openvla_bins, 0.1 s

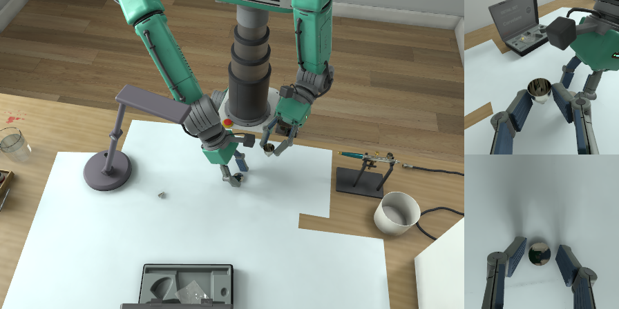R 18 54 968, 42 66 62, -41 75 -52, 40. L 95 -18 910, -53 84 -13, -82 -47 32, 27. Base. Camera 848, 0 -57 -82

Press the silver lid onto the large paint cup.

128 129 129 128 128 128 88 128 128 128 128 128 128 0 128 128 128
